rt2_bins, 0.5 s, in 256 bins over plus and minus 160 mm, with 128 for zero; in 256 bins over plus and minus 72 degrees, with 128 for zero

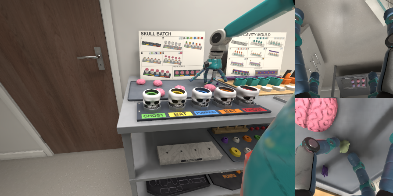R 320 -668 26, 0 1 -100, 70 -71 -1, 21, tips 0 -17 123, 93 0 112, 0 18 123, -96 0 109. L 396 370 265, 0 0 -100, 0 -100 0, 126, tips 0 73 123, 73 0 123, 0 -73 123, -73 0 123. Base. Head -41 29. Camera 145 -60 214, 66 -58 -48, -66 -75 0

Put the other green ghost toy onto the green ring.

0 128 128 126 128 127 127 248 128 134 128 128 128 128 128 122 128 128 128 128 128 128 128 128 128 128 0 128 128 128 128 128 128 128 128 128 128 128 128 128 128 128 128 128
